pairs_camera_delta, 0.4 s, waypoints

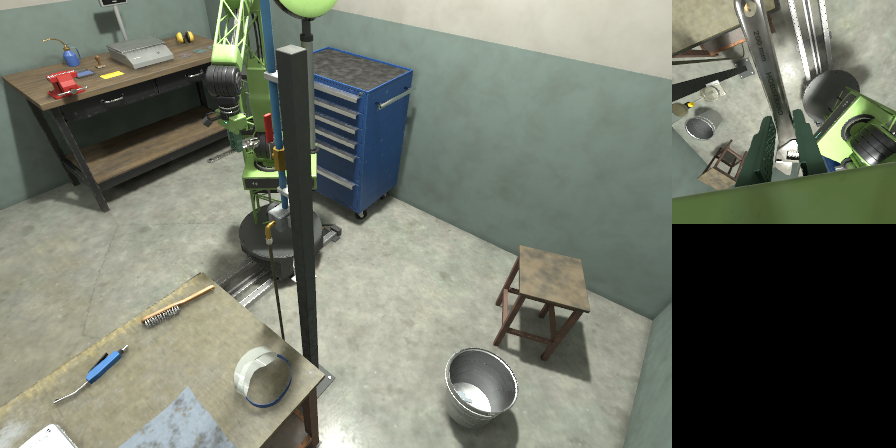R -346 -260 1303, -1 75 66, -72 -47 52, 24. Base. Camera 1744, 1 -75 -66

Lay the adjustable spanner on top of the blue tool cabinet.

position x=+0 y=-1 z=+0 rotation rx=-0.1 ry=+0.1 rz=-0.1 grip=-11 | base forward=-2 left=+2 turn_left=+9.2
